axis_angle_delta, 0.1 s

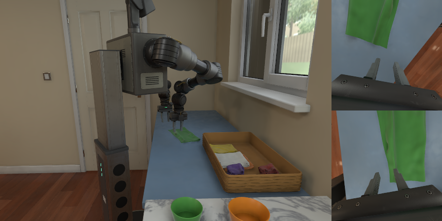R 355 49 872, 2 10 -100, 97 -23 -1, 38. L 414 289 871, -3 -10 -100, -97 23 0, 38. Base. Camera -411 -996 1299, 53 82 -22, 84 -55 -2

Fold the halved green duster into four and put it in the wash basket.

right position: -0.1 0.1 0.1; rotation: -0.81 -0.58 0.02 0.1
left position: 0.0 0.1 0.0; rotation: -0.54 -0.70 0.46 0.1
base: 0.0 0.0 5.9
